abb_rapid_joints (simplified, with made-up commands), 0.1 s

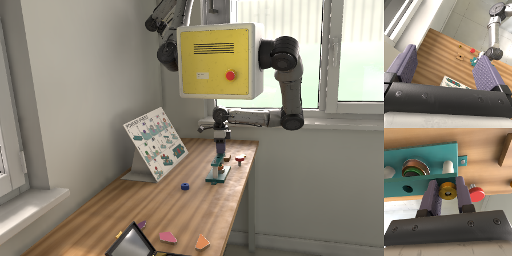R joints 40 6 -101 114 -142 97 8, 185 73 104, 0 0 -100, 98 20 0, 27. L joints 150 -5 125 113 -111 -100 37, 419 361 616, 33 -75 -57, -91 -40 0, 94. Torso joints 535. Base. Camera -1312 -434 620, 89 39 -25, 39 -92 -4
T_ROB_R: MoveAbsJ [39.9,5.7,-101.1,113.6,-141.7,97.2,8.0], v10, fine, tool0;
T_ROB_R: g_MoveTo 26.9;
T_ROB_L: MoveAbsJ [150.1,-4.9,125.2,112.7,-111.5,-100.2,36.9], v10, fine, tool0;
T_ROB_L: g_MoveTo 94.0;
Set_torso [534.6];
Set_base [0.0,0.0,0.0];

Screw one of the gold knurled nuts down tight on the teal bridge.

T_ROB_R: MoveAbsJ [31.4,7.0,-93.4,113.8,-148.2,102.7,31.5], v400, fine, tool0;
T_ROB_R: g_MoveTo 17.9;
T_ROB_L: MoveAbsJ [150.1,-4.9,125.3,112.8,-111.4,-100.2,36.8], v10, fine, tool0;
Set_base [-0.1,0.0,0.0];
